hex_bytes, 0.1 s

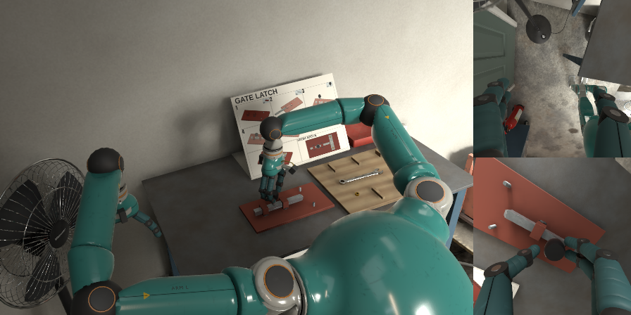R 62 867 1086, 1 100 -1, -55 0 -84, 37, tips 0 -28 145, 12 27 147, -12 27 147. L -309 735 753, 0 100 0, 86 0 51, 126, tips 0 75 145, 12 -74 147, -12 -74 147. Base. Camera 942, -4 55 83, 100 7 0

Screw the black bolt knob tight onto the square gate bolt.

7F97FF8047F77FB54AB32800800800800800800800800800800800800800800800000800800800800800800800800800800800800
